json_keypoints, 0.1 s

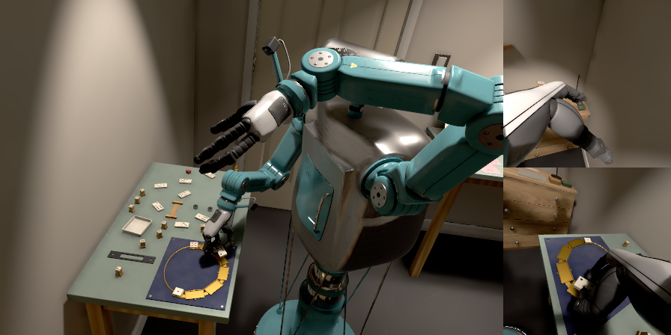R 396 -16 37, -20 24 -95, 93 34 -11, 11, tips 18 28 106, 18 63 108, 6 44 65. L 493 276 583, 77 -25 -59, -33 -94 -3, 96, tips 15 12 123, 21 -106 124, 4 -106 125. Base. Camera 584 786 863, -26 -81 -52, -96 25 9
{"right": {"points": [419.9, -44.6, 150.9, 381.3, -21.3, 38.7, 409.8, -10.9, 35.2], "thumb": [17.5, 28.3, 106.2], "index": [17.7, 63.3, 107.5], "middle": [6.2, 44.4, 64.6]}, "left": {"points": [400.6, 306.0, 653.5, 473.9, 221.2, 581.5, 511.9, 330.7, 584.5], "thumb": [15.1, 11.9, 123.1], "index": [21.2, -105.6, 124.3], "middle": [4.1, -106.2, 125.3]}, "base": [0.0, 0.0, 0.000]}

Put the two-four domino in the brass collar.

{"right": {"points": [419.8, -45.6, 136.9, 383.1, -20.9, 24.5, 408.5, -11.7, 21.5], "thumb": [17.4, 29.2, 105.3], "index": [17.8, 60.3, 105.9]}, "left": {"points": [400.4, 306.3, 653.4, 473.7, 221.3, 581.5, 511.8, 330.9, 584.5]}, "base": [-0.2, -0.1, 0.000]}
